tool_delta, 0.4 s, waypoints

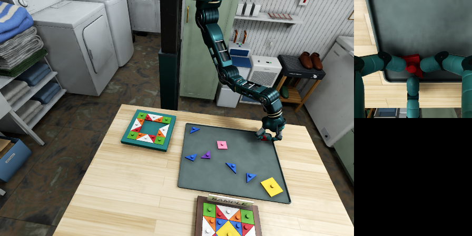R 475 713 551, 0 100 0, -78 0 62, 24, tips 0 -20 137, 17 10 136, -18 10 136. Base. Camera 732, 3 73 69, 100 -4 0

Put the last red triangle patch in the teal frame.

R500500506500500499499t500500500i500500500m500500500
